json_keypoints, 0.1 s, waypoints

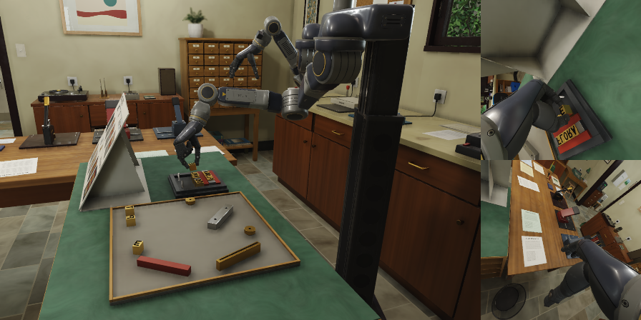R 340 -401 312, 0 0 -100, 97 -26 0, 96, tips 15 -12 123, 21 106 124, 4 106 125, -13 107 122, -28 104 102. L 499 69 62, -29 23 -93, -91 -36 19, 8, tips 16 -30 124, 15 -61 126, 7 -45 63, -10 -43 56, -22 -42 51. Base. Camera 297 1156 446, 3 -95 -32, -100 -4 2
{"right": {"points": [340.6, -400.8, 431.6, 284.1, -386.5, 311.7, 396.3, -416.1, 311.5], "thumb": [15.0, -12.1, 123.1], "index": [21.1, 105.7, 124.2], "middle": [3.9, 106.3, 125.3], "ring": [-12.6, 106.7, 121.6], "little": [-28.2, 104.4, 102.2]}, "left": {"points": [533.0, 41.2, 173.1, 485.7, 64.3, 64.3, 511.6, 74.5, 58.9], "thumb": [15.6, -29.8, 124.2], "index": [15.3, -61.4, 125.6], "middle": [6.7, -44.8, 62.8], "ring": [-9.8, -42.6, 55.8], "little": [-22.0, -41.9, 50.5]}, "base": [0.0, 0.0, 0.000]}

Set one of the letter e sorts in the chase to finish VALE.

{"right": {"points": [340.0, -401.1, 431.5, 283.7, -387.4, 311.5, 396.1, -416.2, 311.6], "thumb": [14.9, -12.0, 123.1]}, "left": {"points": [533.7, 41.1, 167.3, 489.8, 65.6, 57.8, 508.1, 72.9, 54.0], "thumb": [16.0, -43.8, 119.6], "index": [17.4, -47.3, 120.7], "middle": [6.5, -43.8, 64.0], "ring": [-9.9, -42.7, 55.7], "little": [-21.4, -41.0, 51.1]}, "base": [0.4, -0.6, -0.001]}
